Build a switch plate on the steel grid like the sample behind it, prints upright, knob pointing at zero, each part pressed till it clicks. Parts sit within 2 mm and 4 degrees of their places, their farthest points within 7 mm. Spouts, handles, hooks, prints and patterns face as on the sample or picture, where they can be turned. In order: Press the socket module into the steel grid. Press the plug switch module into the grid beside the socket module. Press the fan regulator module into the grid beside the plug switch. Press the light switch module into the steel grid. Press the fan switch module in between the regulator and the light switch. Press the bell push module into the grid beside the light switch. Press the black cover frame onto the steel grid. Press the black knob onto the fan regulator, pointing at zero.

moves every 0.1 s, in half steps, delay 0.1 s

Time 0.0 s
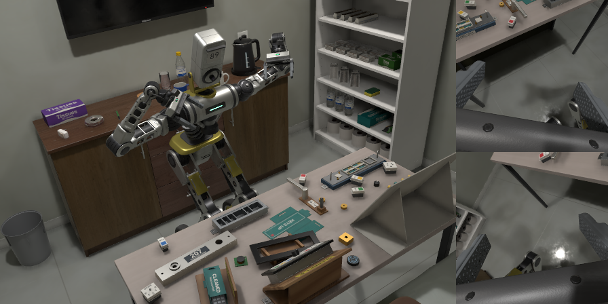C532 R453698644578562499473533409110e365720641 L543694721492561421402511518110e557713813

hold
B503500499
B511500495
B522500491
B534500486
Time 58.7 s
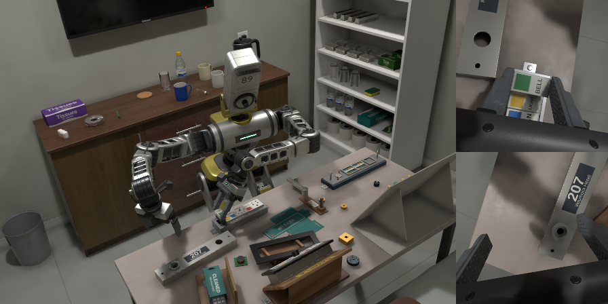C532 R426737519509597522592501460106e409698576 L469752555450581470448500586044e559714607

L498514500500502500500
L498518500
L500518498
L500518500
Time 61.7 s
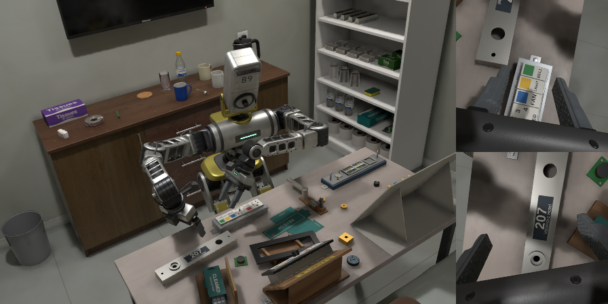C532 R452737519520594526579500439106e418696572 L482742559451580465443500582046e573708611

R611502502509530491500e541500484 L608494534500490500492
R611504502509530491500e541502486 L610500532500490500500
R611504500508530489500 L610502532502490500500
R611502500508532489500 L608502532502490498500
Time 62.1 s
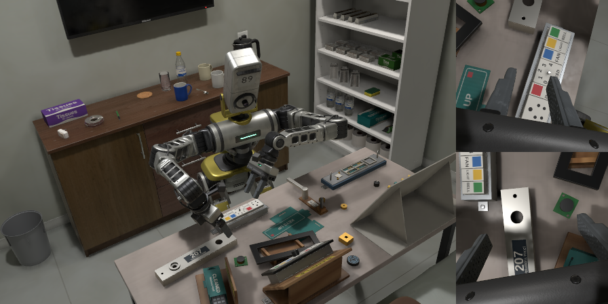C532 R476738520532591527564500423106e426697569 L505741566453580461437500577038e593709623

R609504502508532489500 L608502532502490498500
R609504502506530489500 L608502532502490498500
R609502500504530488500e534516489 L608502532500490500500e567510583
R611502500504532488500e534518489 L608500532500490500500
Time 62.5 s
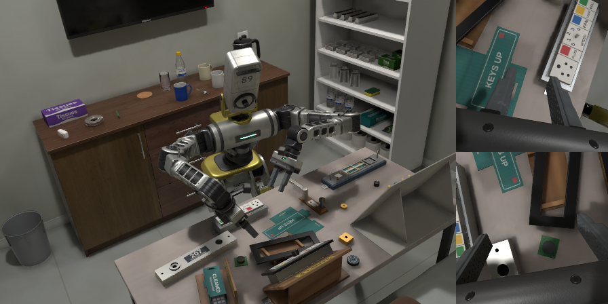C532 R500739520544587522545500411106e434699567 L529741573457580458431500572038e608712639

R609504500504532488500e538510491 L605500532502490498500
R601504501504528488500 L585500525502494498500
R589502501503522490500 L562500519500496500500
R567502500501516492500 L533502509
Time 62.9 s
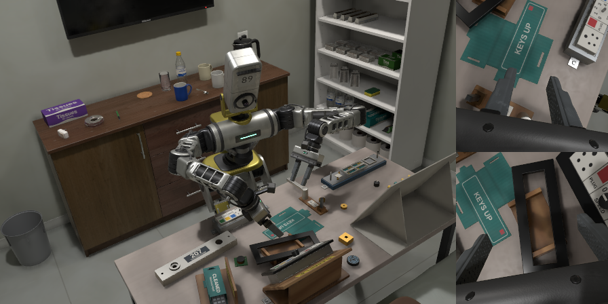C532 R521740520554583515526500403106e443701565 L547741579459580456427500569038e616714655

R544500500 L512502504
R520500499
hold
hold
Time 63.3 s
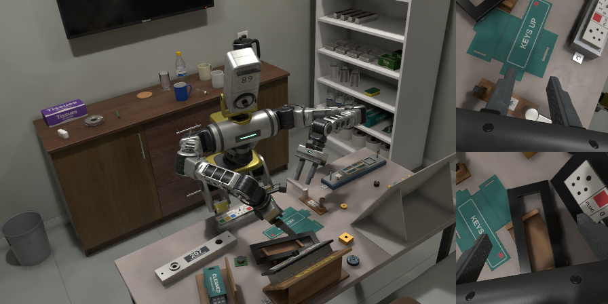C532 R528739520556582513523500403106e447701565 L548741579459580456427500568038e617715656

hold
hold
R498522502
R498548502
R498576502e487526492
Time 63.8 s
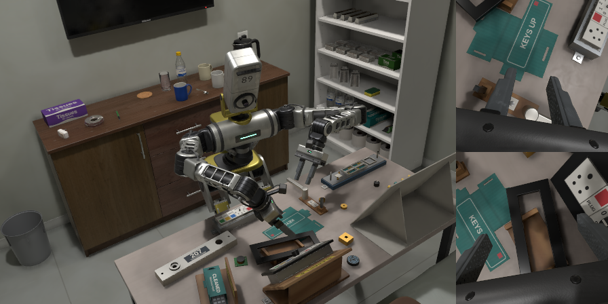C532 R527744521556582513523500403106e445703564 L548741579459580456427500568038e617715656

R499588504e487530492
R499582506502500500500
R499562504
R502530502
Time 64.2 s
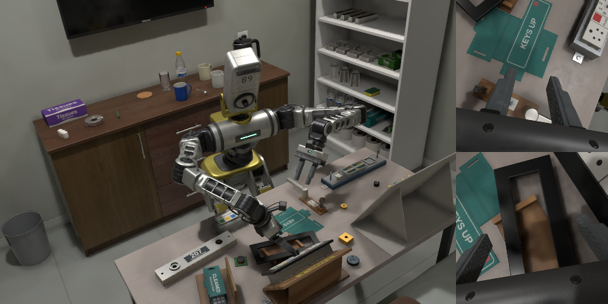C532 R527761521556582513523501403106e443710563 L548741579459580456427500568038e617715656

R500508500
hold
hold
R500514500
R500524498498500502500
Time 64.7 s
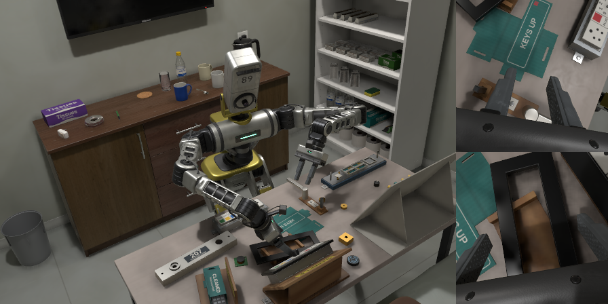C532 R527762521556582513523500403106e443711563 L548741579459580456427500568038e617715656

R500528498
R502520500
R500512502
R500504500
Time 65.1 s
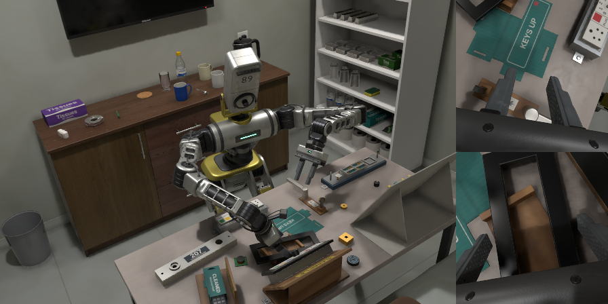C532 R527767521555582513523500403106e444713562 L548741579459580456427500568038e617715656

hold
R500500500500500500460
R500500500500500500460
R500500500500500500460
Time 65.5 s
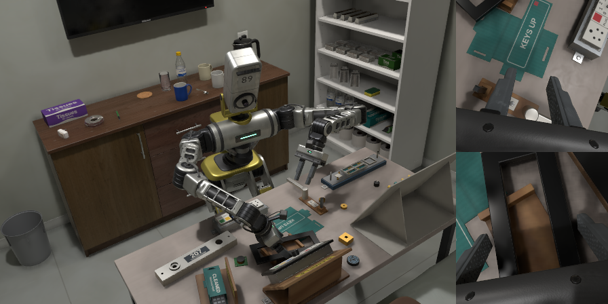C532 R527767521555582513523500403091e444713562 L548741579459580456427500568038e617715656

R500500500500500500490
R500500500500500500490
R500500500500500500490
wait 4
R500478500 L523500505500498500500
R497454504502498500500 L551500513500496500500
R487428516502494500500e489462506 L577498524500492500500
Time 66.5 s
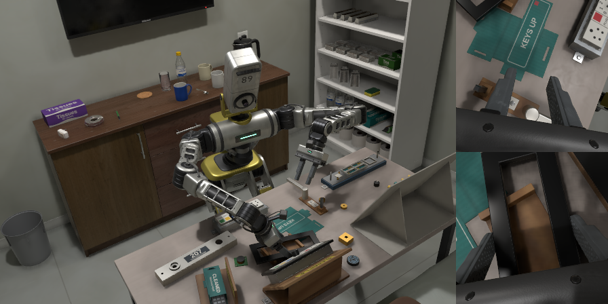C532 R527763521555582513523500403091e443711563 L553741580460580456426500567038e618716660

R473420532504488501500e472458510 L595498528500490500500
R454436554506486501500e443464514 L605498532500488498500
R441462572508486499500e421476517 L607500532502488498500
R432486581508486501500e412488519 L607500532502488500500
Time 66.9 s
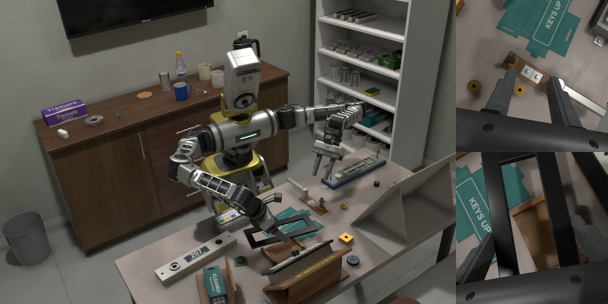C532 R520751530554582520531503405091e432703565 L572741586463580453422500562038e621718676

R429496585508484501500e416498522 L607500532500490500500
R431500585508484501500e419502527 L607500532500490498500
R429502585508486501500e423502531 L607500532500488498500
R429504585508486503500 L607498532502488500500
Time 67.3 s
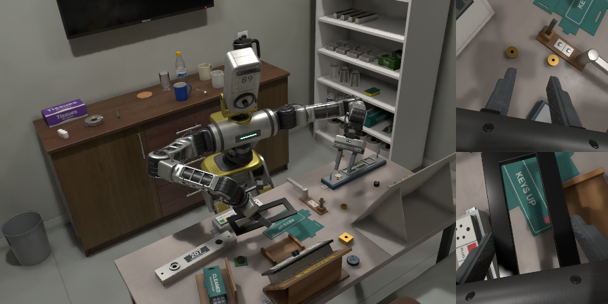C532 R505749547551581529540508409091e414703571 L595741593467581451417500556038e621720689

R431508583508484503500 L607500532502488500500
R439522572506486503500 L607500532500488498500
R451534559506488503500 L603500531500488498500
R470540536 L583500524
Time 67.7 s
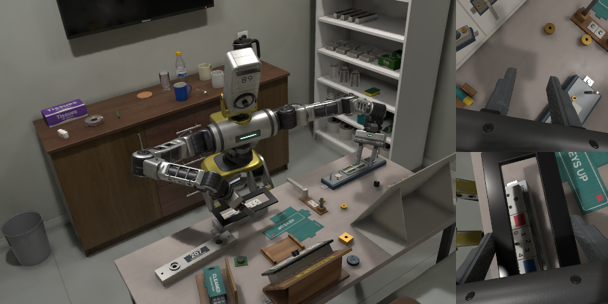C532 R492752564546580537549512414091e402707578 L617741600472581448412500548038e620721695

R488534514502496500500 L562500517500496500500
R498520502 L533500509
hold
hold
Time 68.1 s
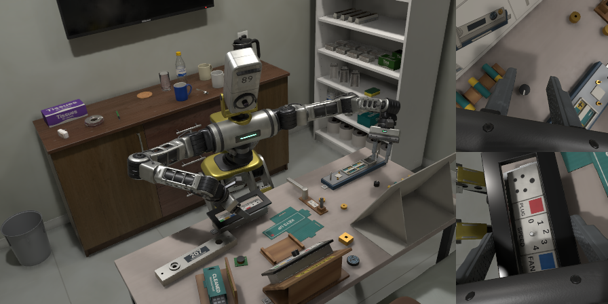C532 R489758567545580540551513415091e400709578 L628741603473581448411500546038e620721696

R500500500
hold
R500506500 L500500500
R502512500
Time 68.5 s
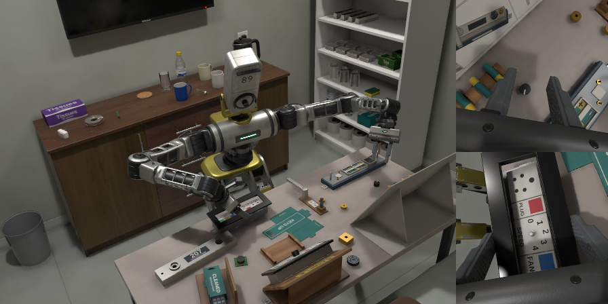C532 R489759567545580540551513415091e400709578 L628741603473581448411500546038e620721696

R504510503
R504506503
R502504502496502501500
R502504502492500501500
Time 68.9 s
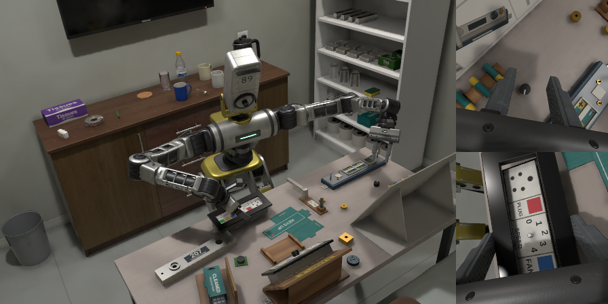C532 R489760567545581538551513415091e400710578 L628741603473581448411500546038e620721696

R499502504492500499500
R497502504494500497500
R497504504493500495500
R500506502491500495500
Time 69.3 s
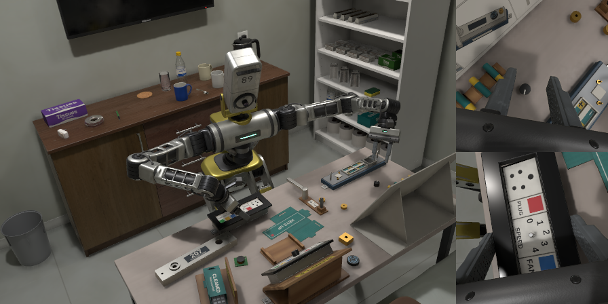C532 R489761567547582533551505414091e398710579 L628741603473581448411500546038e620721696

R500510500491500495500
R500514500493500495500
R500520500e495500503
R500524500
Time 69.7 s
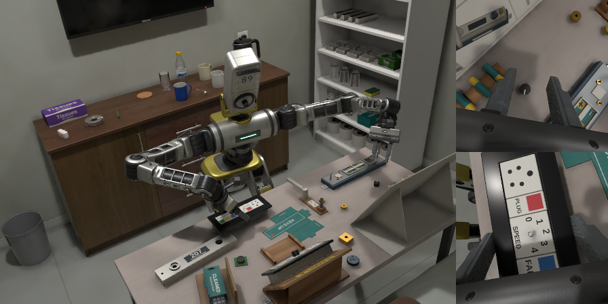C532 R489763567549582529551500414091e396711581 L628740603473581448411500546038e620721696

R500532500500500500500
R500540500
R500542500
hold
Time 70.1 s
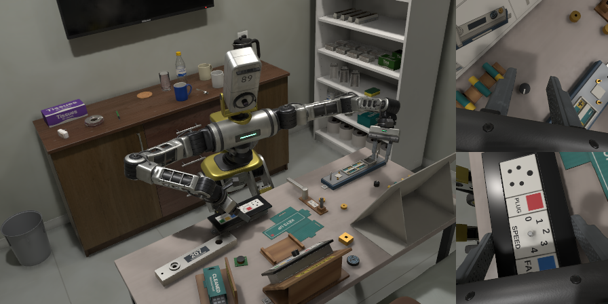C532 R489764567551581530551499414092e396712581 L628741604473581447411500546038e620721696

hold
hold
R500520500499500504500
R500510500500500500500
R500502500
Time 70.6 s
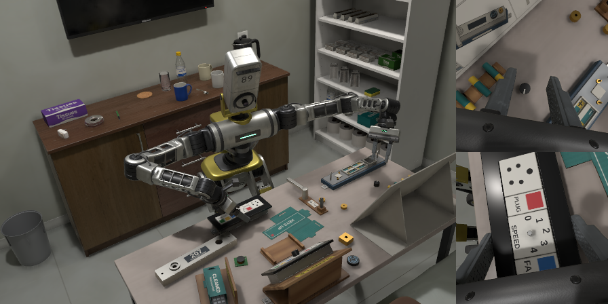C532 R489764567551581529551499414091e396712581 L628741604473581448411500546038e620721696

R500496500
hold
R500494500
hold
hold
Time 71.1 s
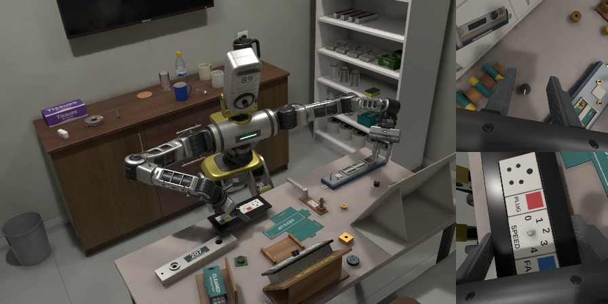C532 R489764567551581529551499414091e396712581 L628741603473581448411500546038e620721695

R500496500
R500500500500500500515
hold
R500500500
hold
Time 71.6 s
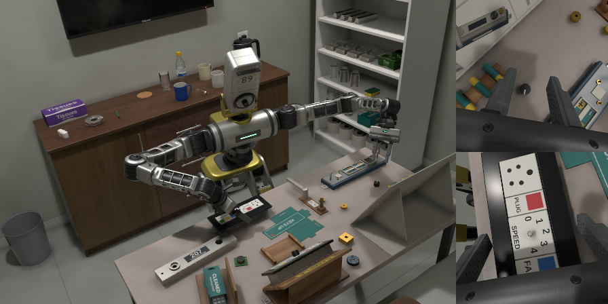C532 R489764567551581529551499414106e396712581 L628741603473581448411500546038e620721696

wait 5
R500502502
hold
hold
hold
R500478500 L500518500
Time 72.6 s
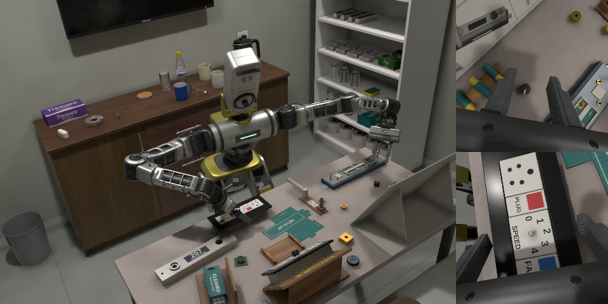C532 R489764568551581529551499414106e396712581 L628741603473581448411500546038e620721696

R500454500500504500500 L498538502
R500428498500512500500 L497560504
R495412495500520502500 L498574502
R479406489500526500500e480478527 L500572502500498500500
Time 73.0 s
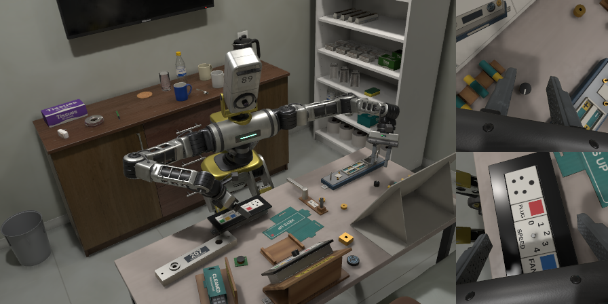C532 R489753567553581526546499411106e394709583 L628750604473581448411500546038e619723699

R460416482502528500500 L500560502
R435440472502528500500 L500544502
R422468466500524500500 L500532500
R428488469500518500500 L500516500
